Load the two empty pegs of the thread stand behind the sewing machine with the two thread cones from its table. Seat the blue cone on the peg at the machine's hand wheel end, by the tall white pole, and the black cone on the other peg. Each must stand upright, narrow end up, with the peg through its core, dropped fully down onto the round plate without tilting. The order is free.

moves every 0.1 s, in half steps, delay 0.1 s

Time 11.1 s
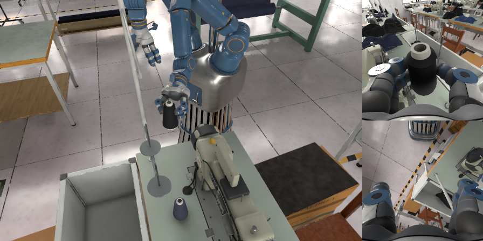C544 R457622474500600500573500432115t500428616i515570617m485570617e464557551 L486643410476532408403501525039t500531615i515471617m484468617e502569512

L512440410501498502500
L509444407
L505446405498498501500
L499454406
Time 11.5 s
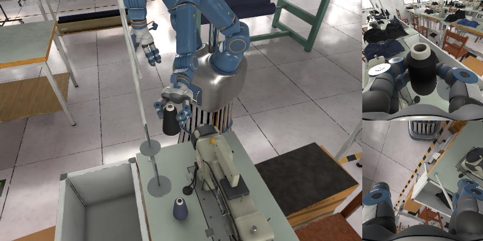C544 R457622474500600500573500432115t500428616i515570617m485570617e464557551 L488631389477532408403500524039t500531615i515471617m484468617e509566499

L494460413500498500500
L490472432500498500500
L489482453
L491492477
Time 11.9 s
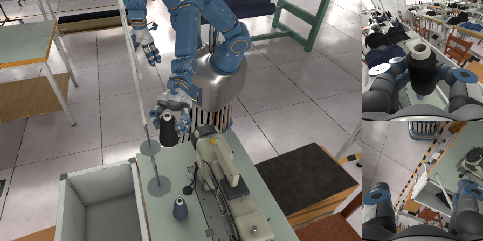C544 R456622474500600500573500432115t500428616i515570617m485570617e464557551 L487624373479532408403500522039t500531615i515471617m484468617e511568489

hold
hold
L499498503
hold
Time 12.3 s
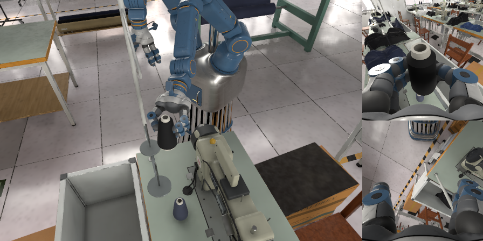C544 R456622474500600500573500432115t500428616i515570617m485570617e464557551 L486624372479532408403500523039t500531615i515471617m484468617e511569488

hold
L493492483t500483493i500515494m501516494
L483486466500502500500
L476490454
L475494450500502500500
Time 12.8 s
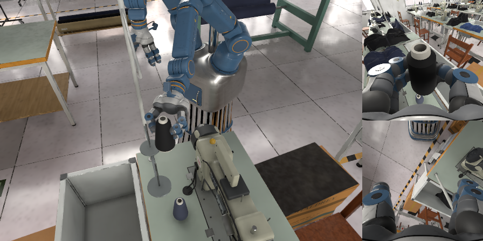C544 R457622474500600500573500432115t500428616i515570617m485570617e464557551 L483622367478532408403500523040t500532615i515471617m485468617e511572483

L478498455500504500500
L483506466
L489516476498502501500
L492528486498502501500
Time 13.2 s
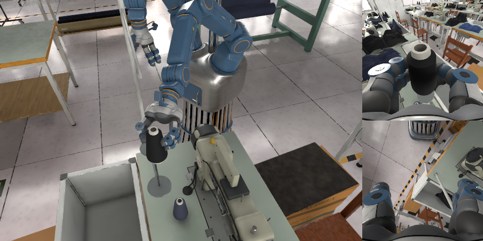C544 R457622474500600500573500432115t500428616i515570617m485570617e464557551 L479624357476532408403500525040t500532615i515471617m485468617e510578476

L496544493500502500500
L499558498500502500500e485528486
L501570502e479536487
L501574502e480540486
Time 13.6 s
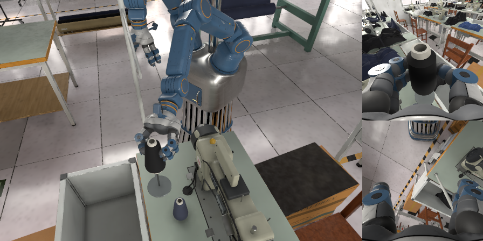C544 R457622474500600500573500432115t500428616i515570617m485570617e464557551 L478635356475532409404500526040t500532615i515471617m485468617e507584472

L501576502e482542485
L503572501e482542485
L501560502
L501548502
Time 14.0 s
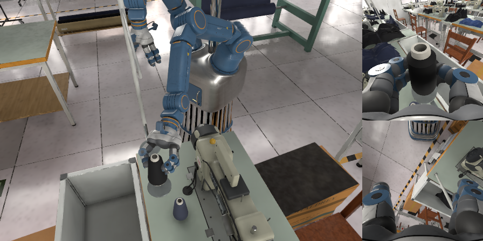C544 R456622474500600500573500432115t500428616i515570617m485570617e464557551 L478651356475532409404500526040t500532615i515471617m485468617e504593469

L499534503
L500520500
L500508500
hold
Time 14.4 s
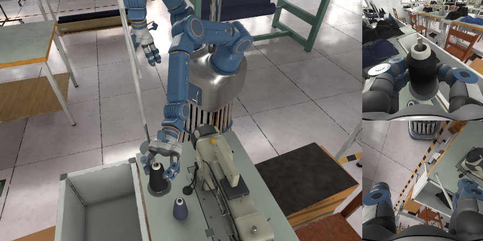C544 R456622474500600500573500432115t500428616i515570617m485570617e464557551 L478658356475532409404500526040t500532615i515471617m485468617e503597468

hold
Lt500491497i500508497m501509497
Lt500499500i500501500m500501500
Lt500501500i500499500m500499500
Lt500501500i500498500m500498500
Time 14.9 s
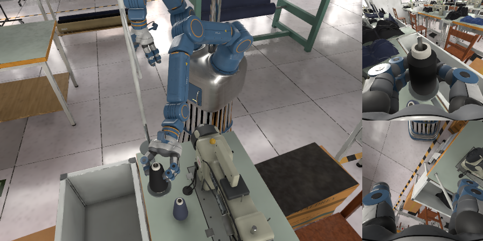C544 R456622474500600500573500432115t500428616i515570617m485570617e464557551 L478658356475532409404500526042t500533616i515471617m485467617e503597468

Lt500502500i500498500m500498500
Lt500502500i500498500m500497500
Lt500509500i500489500m500491500
Lt500514500i500485500m500486500
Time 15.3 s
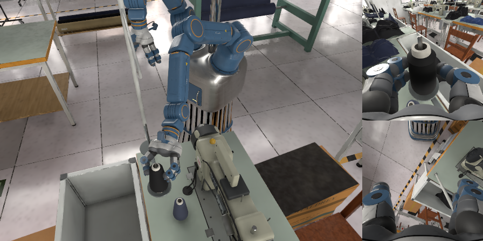C544 R456622474500600500573500432115t500428616i515570617m485570617e464557551 L478658356475532409404500526047t500535616i515468617m485465617e503597468

Li500486500m500489500
hold
hold
hold
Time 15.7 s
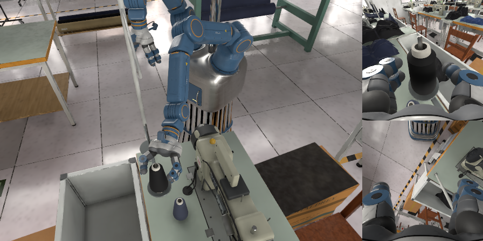C544 R456622474500600500573500432115t500428616i515570617m485570617e464557551 L478658356475532409404500526071t500548616i515454618m485454617e502597468

L507496517
L516496532503500498500
L531502542510498497500
L543514547516498495500
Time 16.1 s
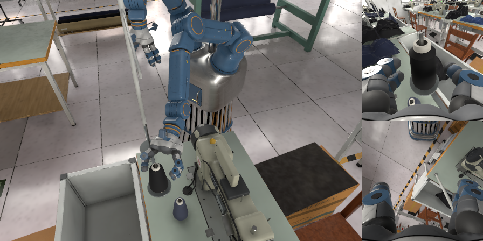C544 R456622474500600500573500432115t500428616i515570617m485570617e464557551 L480658360475534409404500526073t500549616i515453618m485453617e504591471

L558534540525498495500e533458497
L564552530531498494500e545468481
L558568520534496492500
L545580511534496492500
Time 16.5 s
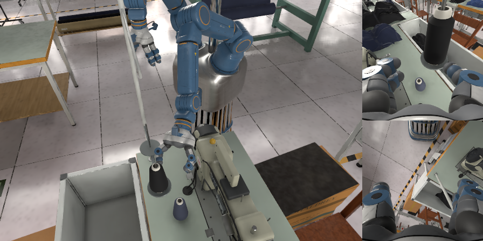C544 R457622474500600500573500432115t500428616i515570617m485570617e464557551 L493667368479552417403500524073t500549616i515453617m485453617e512585467

L523590503528498493500
L505596497524498493500
L494596494520500495500
L489588493517500497500
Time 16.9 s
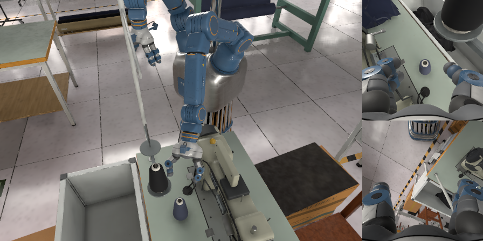C544 R457622474500600500573500432115t500428616i515570617m485570617e464557551 L497687369484569430403500522073t500549616i515453617m485453617e516595458

L492570493514500496500
L495548496511502498500
L499524498
hold
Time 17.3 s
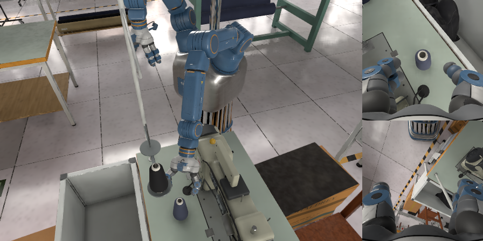C544 R456622474500600500573500432115t500428616i515570617m485570617e464557551 L495701367485576437403500523073t500549616i515453617m485453617e517604453

L500498500500500500500
hold
hold
L499514494t500497500i500503500m500503500
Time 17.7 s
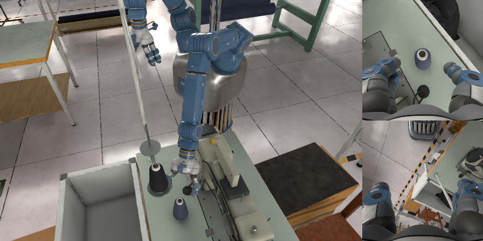C544 R456622474500600500573500432115t500428616i515570617m485570617e464557551 L495701367485576437403500523073t500549616i515453617m485453617e517604453

L498530485t500495500i500505500m500505500
L496544477502502499500t500495500
L494548473t500495500i500505500m500505500
L494544478t500495500i500505500m500505500
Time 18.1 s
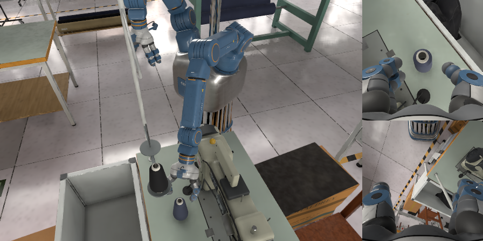C544 R456622474500600500573500432115t500428616i515570617m485570617e464557551 L494709363485577438403500524065t500545616i515457618m485457617e518614449

L494536482t500495500i500505500m500505500
L497526488t500495500i500505500m500505500
L499516491t500495500i500505500m500505500
L500508496t500495500i500505500m500505500
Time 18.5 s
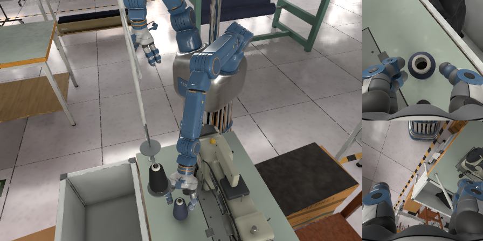C544 R456622474500600500573500432115t500428616i515570617m485570617e464557551 L493716359485577438403500524055t500539616i515462618m485462617e519623447

Lt500495500i500505500m500505500
Lt500495500i500505500m500505500
Lt500495500i500505500m500505500
Lt500495500i500505500m500505500
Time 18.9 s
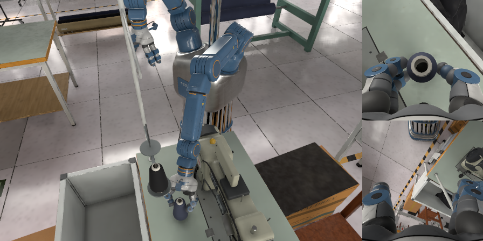C544 R456622474500600500573500432115t500428616i515570617m485570617e464557551 L493717359485577438403500524045t500534616i515467618m485467617e519623447

Lt500501500i500506500m500505500
Lt500501500i500506500m500501500
Lt500496499i500503499m500503499
Lt500487495i500507497m500508497
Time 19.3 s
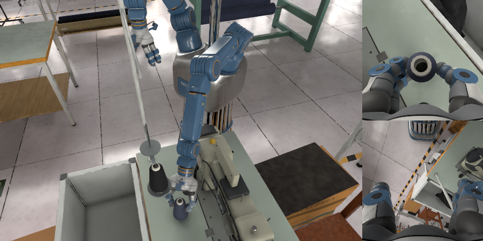C544 R457622474500600500573500432115t500428616i515570617m485570617e464557551 L493717359485577437403500524040t500533616i516472618m485470618e519623447

Lt500480492i500512495m500513495
L500496500i500512495m500513495
L501488502i500513494m500514494
L501474506500502500500i500514494
